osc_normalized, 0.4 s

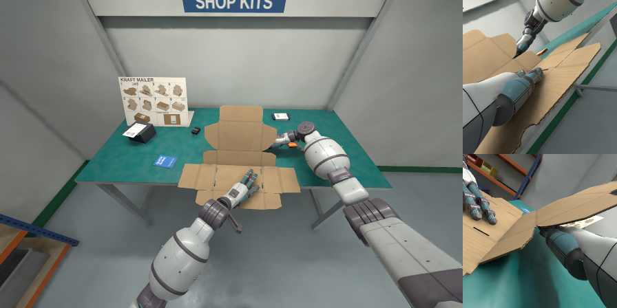R 794 -184 794, 6 38 -92, 13 91 39, 34, tips 70 129 91, 38 177 120, 6 190 126. L 543 -52 741, 30 -17 -94, -80 49 -35, 38, tips 72 -128 92, 38 -180 116, 6 -193 122. Base. Head 0 48. Camera 188 0 1453, 67 0 -74, 0 -100 0

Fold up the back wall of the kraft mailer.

[-0.120, 0.005, -0.074, -0.032, -0.002, 0.056, 0.40, 0.006, -0.002, 0.004, 0.000, 0.000, 0.000, 0.000, 0.000, 0.000, 0.000, 0.000, 0.000, 0.000, 0.000, 0.000, 0.64, 0.000, 0.000, 0.000, 0.000, 0.005, 0.004, 0.001, 0.022, 0.016, 0.000, 0.000, 0.000, 0.000, 0.000]
